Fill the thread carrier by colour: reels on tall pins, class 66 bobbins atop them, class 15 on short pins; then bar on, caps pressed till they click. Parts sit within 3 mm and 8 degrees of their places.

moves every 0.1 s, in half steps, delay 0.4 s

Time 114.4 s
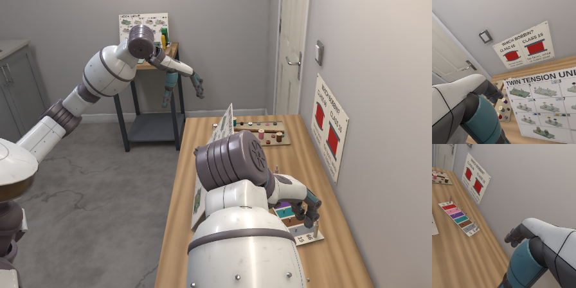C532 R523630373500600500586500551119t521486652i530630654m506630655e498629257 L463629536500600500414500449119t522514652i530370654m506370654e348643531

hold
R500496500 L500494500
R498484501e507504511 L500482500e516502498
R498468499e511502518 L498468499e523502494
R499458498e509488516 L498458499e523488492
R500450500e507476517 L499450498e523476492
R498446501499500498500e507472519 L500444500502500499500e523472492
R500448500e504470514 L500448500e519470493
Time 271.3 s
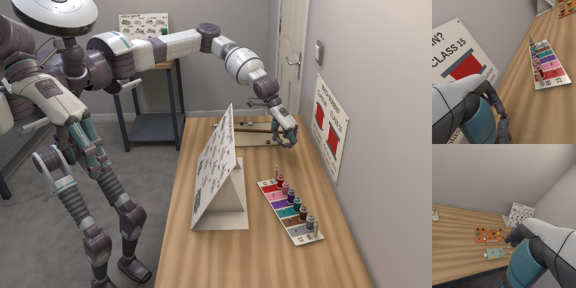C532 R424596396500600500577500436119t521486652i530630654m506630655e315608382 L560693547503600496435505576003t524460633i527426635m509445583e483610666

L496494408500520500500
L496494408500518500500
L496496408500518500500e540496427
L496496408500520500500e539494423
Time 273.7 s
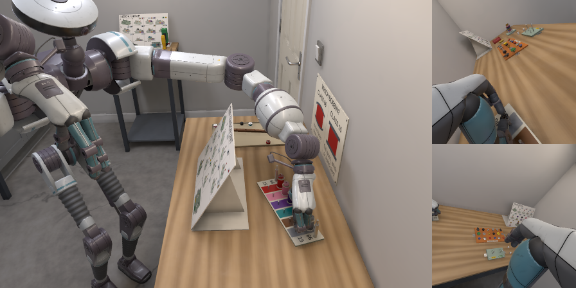C532 R424596396500600500577500436119t521486652i530630654m506630655e315608382 L554702446501600494500506600003t524460633i527426635m509445583e516621576

L501504502
L501504502
L500506500
L500510500
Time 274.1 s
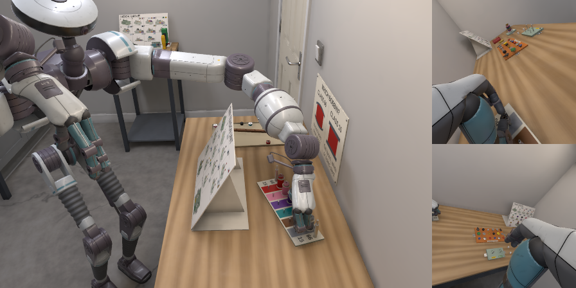C532 R424596396500600500577500436119t521486652i530630654m506630655e315608382 L554703446501600494500506600003t524460633i527426635m509445583e516622577

L500512500
L500512500
L500510500
L500512500
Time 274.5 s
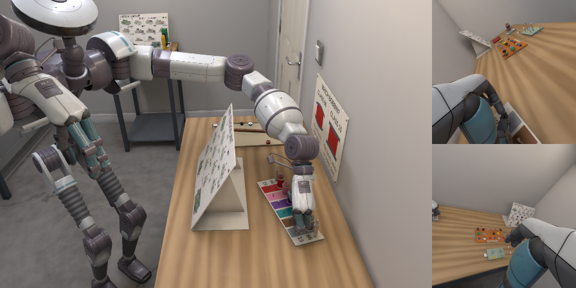C532 R424596396500600500577500436119t521486652i530630654m506630655e315608382 L554704446501600494500506600003t524460633i527426635m509445583e515622577

L500512500
L500510500
hold
hold
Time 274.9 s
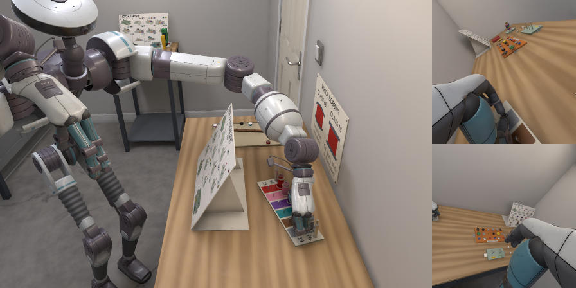C532 R424596396500600500577500436119t521486652i530630654m506630655e315608382 L554707446501600494500506600003t524459633i527426635m509445583e515624576

Li500502500
Lt500499500i500501500
Lt500501500i500499500
hold
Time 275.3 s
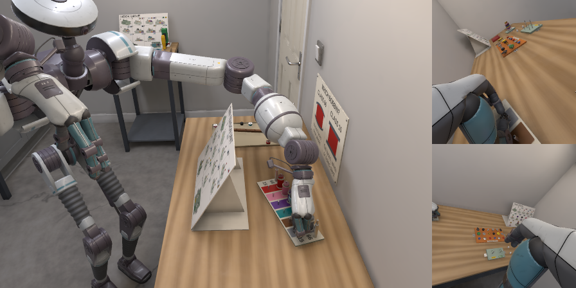C532 R424596396500600500577500436119t521486652i530630654m506630655e315608382 L554708446501600494500506600003t525459633i527426635m509445583e515625576

Lt500502500i500498500
Lt500502500
Lt500502500i500498500
Lt500501500i500497500m500500504
Lm500500507
Lm500500507
L500496500m500500505
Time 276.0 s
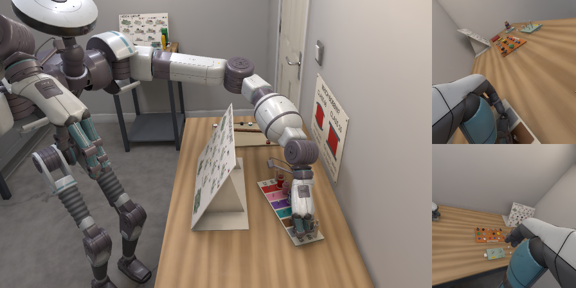C532 R424596396500600500577500436119t521486652i530630654m506630655e315608382 L554708446501600494500506600006t524461633i527424635m509445583e515625576

L500484500m500500503
L499466504e504478507
L501444518e505466526
L502432539m500500501e505462548
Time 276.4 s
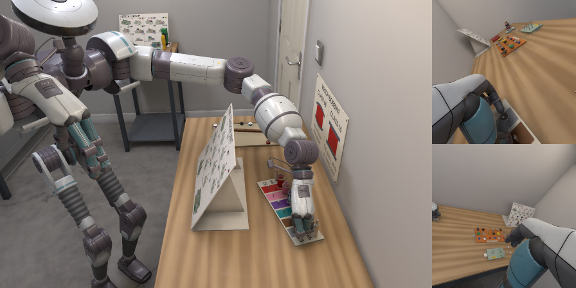C532 R424596396500600500577500436119t521486652i530630654m506630655e315608382 L554708446501600494500506600008t524462633i527422635m509446590e515625576

L503438565e503466570
L503454586e498472585
L500468599e493480595
L497480604e488488599
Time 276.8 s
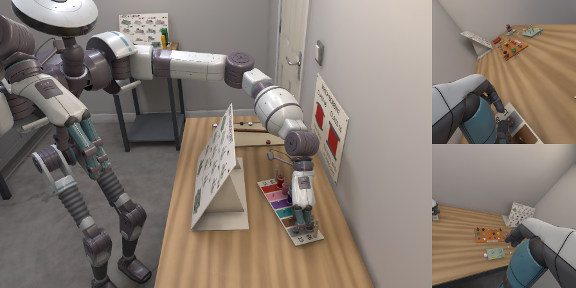C532 R424596395500600500577500436119t521486652i530630654m506630655e315608382 L554697450501600494500506600008t524462633i527422635m509446592e516618582

L496486605e483492598
L491492604e480496593
L489496605e474496594
L489498605e470496593
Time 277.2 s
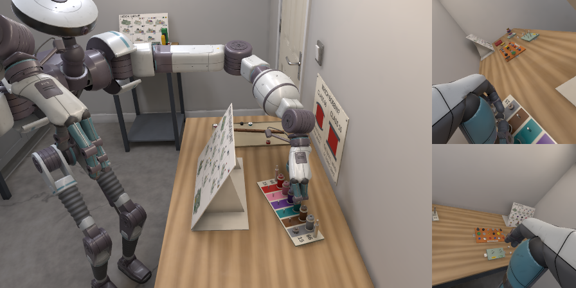C532 R424596396501600500577500436119t521486652i530630654m506630655e315608382 L555689471502600494499506600008t524462633i527422635m509446593e515613603

L488502607e467498590
L485500606e462496589
L483502604
L480504603
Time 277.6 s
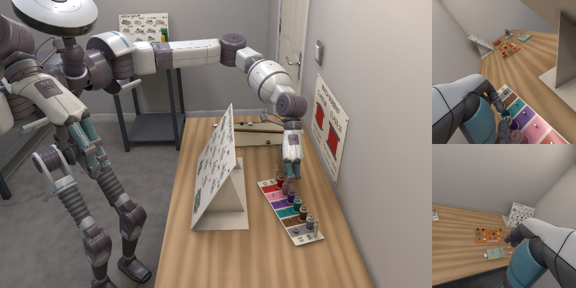C532 R424596396501600500577500436119t521486652i530630654m506630655e315608382 L553687491502600494500506600008t524462633i527422635m509446593e511612619

L478506603
L477506604
L474506602
L474506601501500502500
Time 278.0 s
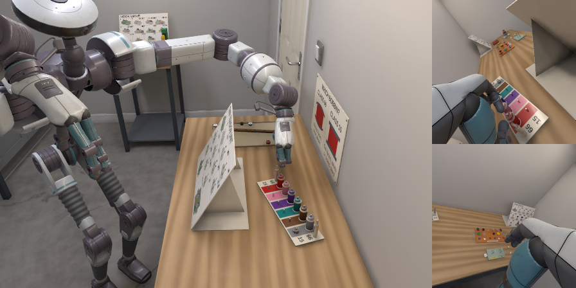C532 R424596396501600500577500436119t521486652i530630654m506630655e315608382 L549688516502600494500506600008t524462633i527422635m509446593e500612644

L472508601
L469506600
L467508600501500502500
L467508598
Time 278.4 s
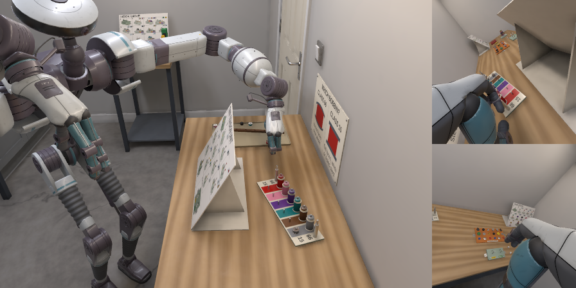C532 R424596396501600500577500436119t521486652i530630654m506630655e315608382 L544689539501600494499506600008t524462633i527422635m509446593e487611661

L465508599e429492559
L462508597e426496555
L462508595e424496550
L459508594e423496546
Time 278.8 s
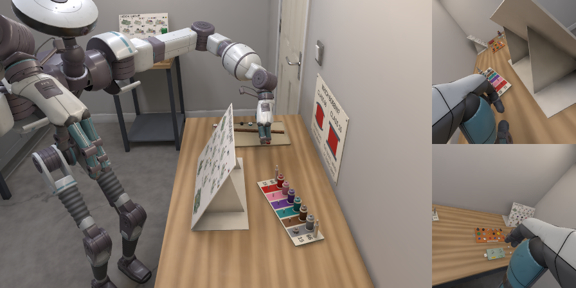C532 R424596396501600500577500436119t521486652i530630654m506630655e315608382 L537690561501600494499506600008t524462633i527422635m509446593e472609676

L457512595
L457510593
L453512594
L453512592e416498533
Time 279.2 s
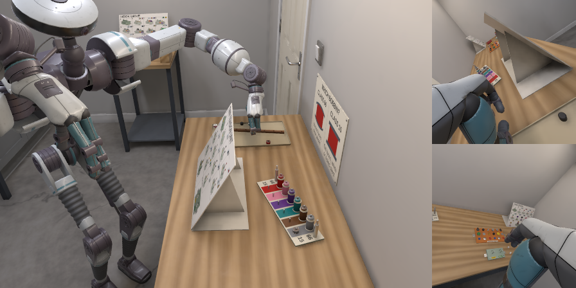C532 R424596396500600500577500436119t521486652i530630654m506630655e315608382 L528692582501600494499506600008t524462633i527422635m509446593e455608688

L450514590
L447516587
L446522583501498502500
L452524575
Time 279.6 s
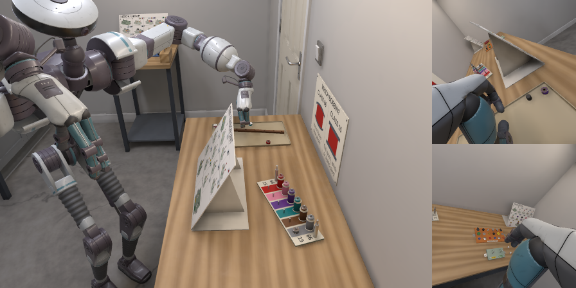C532 R424596396500600500577500436119t521486652i530630654m506630655e316608382 L520694600501600494499506600008t524462633i527422635m509446593e441606694

L460532559e451506509
L472536541
L487534520
L497526505
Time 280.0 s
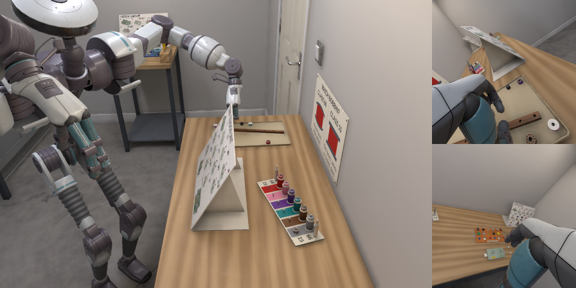C532 R424596396500600500577500436119t521486652i530630654m506630655e315608382 L507699621501600493498507600008t524462633i527422635m509446593e419605701

L500514500
hold
hold
hold
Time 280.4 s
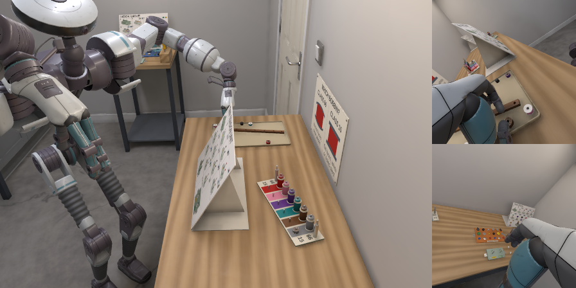C532 R424596396500600500577500436119t521486652i530630654m506630655e315608382 L503706626500600493498507600008t524462633i527422635m509446593e416607701

L500506500
L500512500
L502512499
L502510499
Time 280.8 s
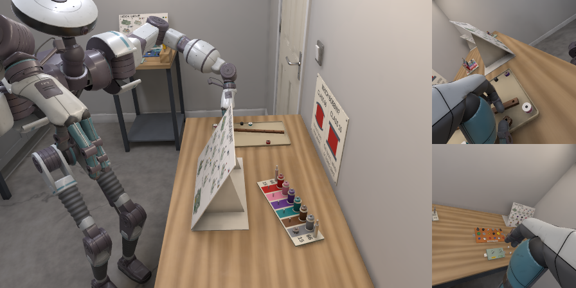C532 R424596396500600500577500436119t521486652i530630654m506630655e315608382 L503707627500600494498506600008t524462633i527422635m509446593e416607701

hold
L498504499
hold
hold
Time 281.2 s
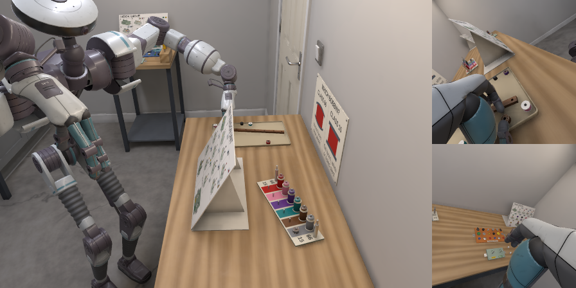C532 R424596396500600500577500436119t521486652i530630654m506630655e315608382 L503709627500600494498506600008t524462633i527422635m509446593e417608701

hold
Lt500497500i500504500
Lt500495500i500505500
Li500505500
Lt500501500i500500499
Lt500500499i500502498m500500498
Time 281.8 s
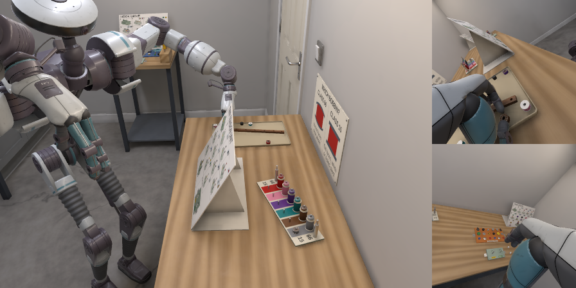C532 R424596396500600500577500436119t521486652i530630654m506630655e315608382 L503710626500600494498506600008t524462633i527422635m509446593e417608701

Lt500499499m500501496
L500492500i500503499
L502478499i500502500m500500496
L511464487m500500496
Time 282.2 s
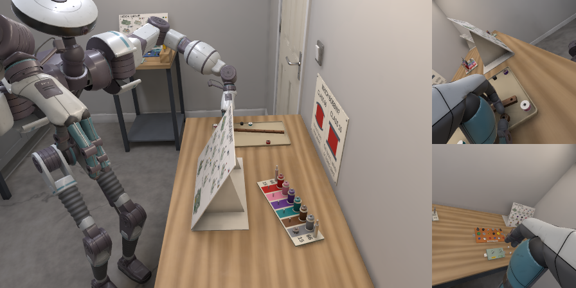C532 R424596396500600500577500436119t521486652i530630654m506630655e315608382 L503709626500600494498506600004t524459633i527425635m509446593e417608701

L529456463500502500500t500498500i500502500m500500496
L543458438m500500497
L552466424t500497499m500499497e567500486
L553474415i500503499e574504482
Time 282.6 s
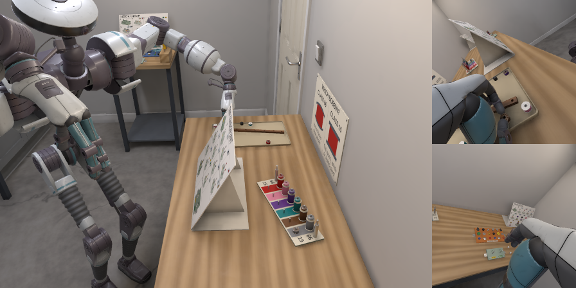C532 R424596396500600500577500436119t521486652i530630654m506630655e315608382 L503706626500600494498506600003t524459633i527426635m509446588e417607701

L550478412e579504476
L546482411e581502472
L546482409e577506471
L543484407
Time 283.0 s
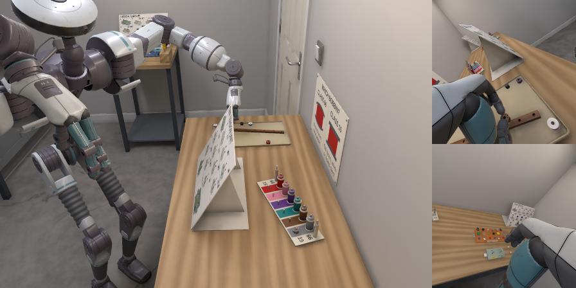C532 R424596396500600500577500436119t521486652i530630654m506630655e315607382 L513698612500600494499506600003t524459633i527426635m509446584e431606698

L543484407
L541486406499502498500
L538488405
L534488404
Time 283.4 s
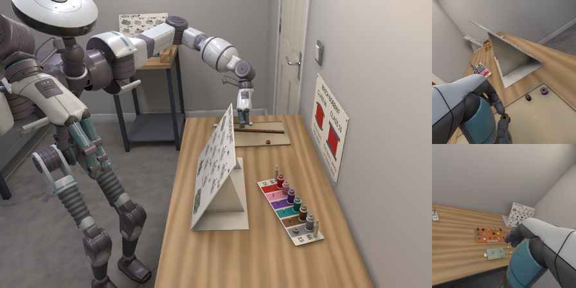C532 R424596396500600500577500436119t521486652i530630654m506630655e315608382 L522694595500600494499506600003t524459633i527426635m509445583e444607693

L534488404
L533490402
L531490400
L529492401
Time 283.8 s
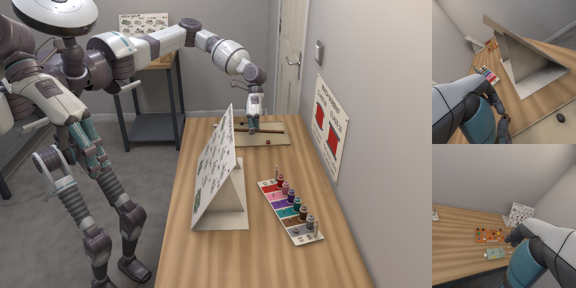C532 R424596396500600500577500436119t521486652i530630654m506630655e315608382 L532691571500600494500506600003t524459633i527426635m509445583e466608680

L527492401
L524492400e564504431
L523492401499502498500
L523492401
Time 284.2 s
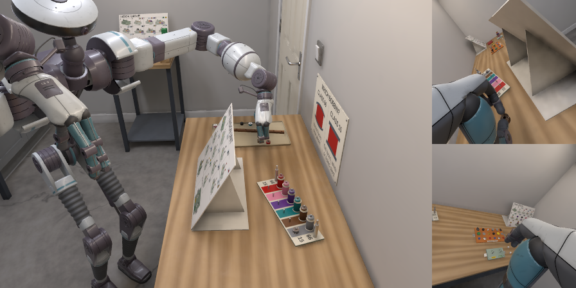C532 R424596396500600500577500436119t521486652i530630654m506630655e315608382 L539689549500600494500506600003t524459633i527426635m509445583e482610667

L520498399
L520498397
L518498398e548496416
L516500398
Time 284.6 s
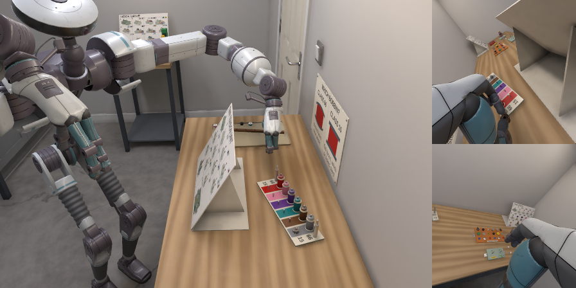C532 R424596396500600500577500436119t521486652i530630654m506630655e315608382 L544687527500600494501506600003t524459633i527426635m509445583e495611651

L516500398
L512506399
L511508397
L509512398e528504405
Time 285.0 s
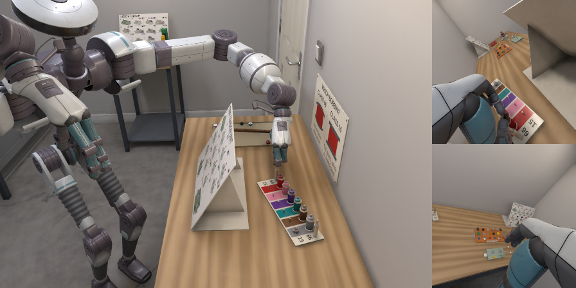C532 R424596396500600500577500436119t521486652i530630654m506630655e316608382 L548686505500600495501505600003t524459633i527426635m509445583e506612632

L507518398499502498500e522504407
L505524403e517512410
L502536410e512520414
L501544429e507522428
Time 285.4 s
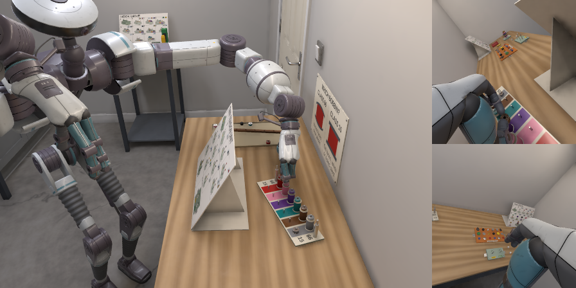C532 R424596396500600500577500436119t521486652i530630654m506630655e316608382 L550687485500600495501505600003t524459633i527426635m509445583e512613617

L502548454e503524449
L500546477e500524471
L500534492e499518490
L500520500e499510498
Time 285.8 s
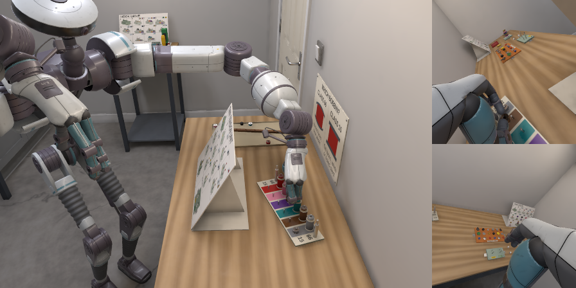C532 R424596396500600500577500436119t521486652i530630654m506630655e315608382 L551694461500600495502505600003t524459633i527426635m509445583e516617592

hold
hold
hold
hold
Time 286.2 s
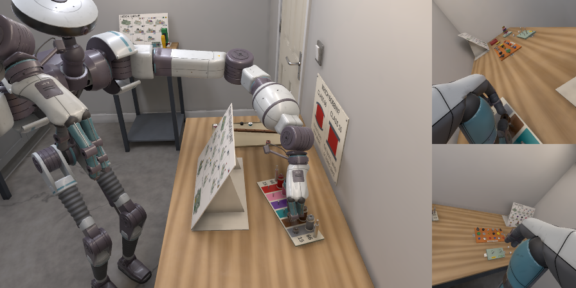C532 R424596396500600500577500436119t521486652i530630654m506630655e315608382 L551702456500600495502505600003t524459633i527426635m509445583e516621588

L501502502
L501502504
L499504504
L500506500
L500510500
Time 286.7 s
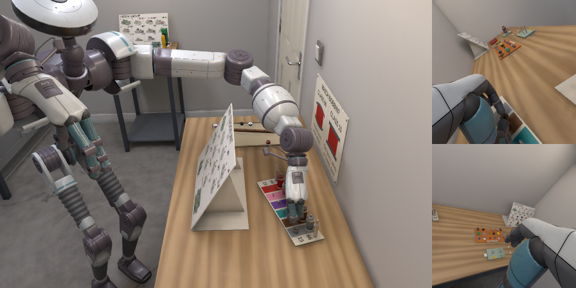C532 R424596396500600500577500436119t521486652i530630654m506630655e315608382 L551703457501600494502506600003t524459633i527426635m509445583e516621588

L500510500
L500512500
L500512500
L500512500
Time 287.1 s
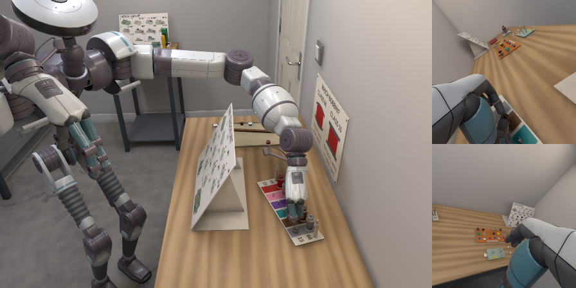C532 R424596396500600500577500436119t521486652i530630654m506630655e315608382 L551703457501600494502506600003t524459633i527426635m509445583e516621588

L500512500
L500510500
hold
hold
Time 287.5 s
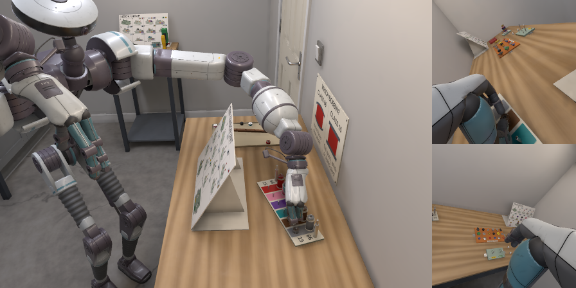C532 R424596396500600500577500436119t521486652i530630654m506630655e315608382 L551706457501600494502506600003t524459633i527426635m509445583e515623588

Lt501498500
Lt500499500i500501500
Lt500501500i500499500
L500502500
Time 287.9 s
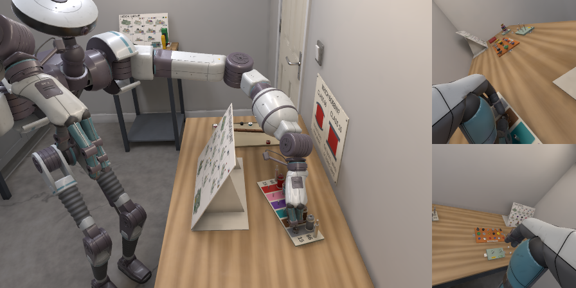C532 R424596396500600500577500436119t521486652i530630654m506630655e315608382 L551708457501600494502506600003t524459633i527426635m509445583e515624588

hold
Lt500502500i500498500
Lt500503500i499497500
Li499496500m500500502
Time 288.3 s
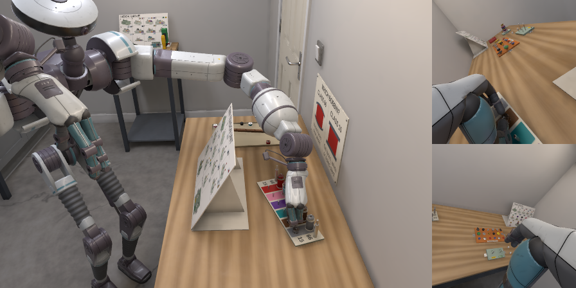C532 R424596396500600500577500436119t521486652i530630654m506630655e315608382 L551708457501600494502506600003t524459633i527426636m509445583e515624588

Lt500501500m500501505
Li500499500m500500507
L500498500m500500507
L500486500
L501470502
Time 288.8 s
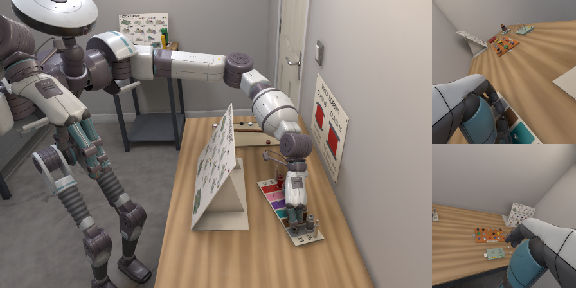C532 R424596396500600500577500436119t521486652i530630654m506630655e315608382 L551708457501600494502506600008t524462633i526422636m509445584e515624588

L497450518500502500500m499500501e502472522
L489438536501506502500e500464544
L485440558501510502500m500500501e495472566
L480456578501514502500m500500501e491484579
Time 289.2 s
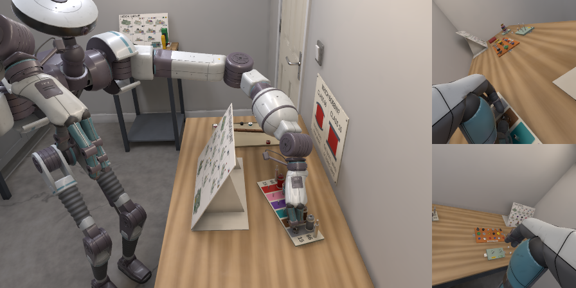C532 R424596396500600500577500436119t521486652i530630654m506630655e315608382 L551707457501600494502506600008t524462633i526422636m509446591e515623588

L481470590501516502500e487492582
L484478592501518502500e483496581
L484486594501518502500e481498576
L484488594501518502500e477498577
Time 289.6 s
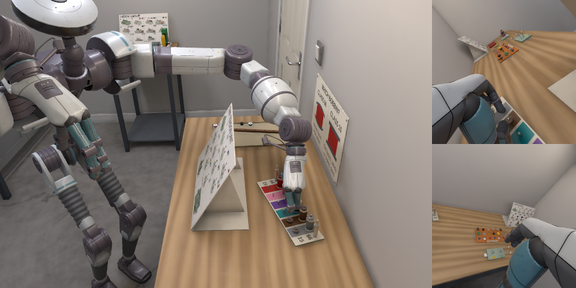C532 R424596396500600500577500436119t521486652i530630654m506630655e315608382 L549694467501600494508506600008t524462633i526422636m508446592e515616601

L483492596501518502500e476498573
L485496597501518502500
L487496597501516502500
L487498597503516503500
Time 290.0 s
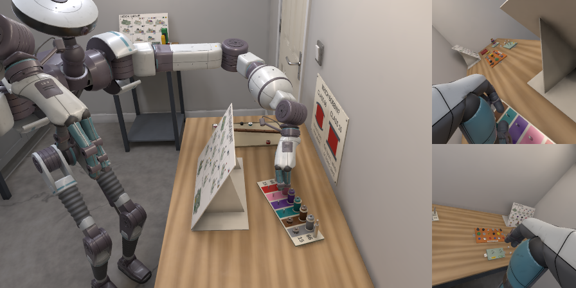C532 R424596396501600500577500436119t521486652i530630654m506630655e315608382 L546689487500600494520506598008t524462633i526422636m508446593e511615619

L485500597503516503500
L487500597501516502500
L488502599501516502500e466490559
L490502598502516501500e464488558
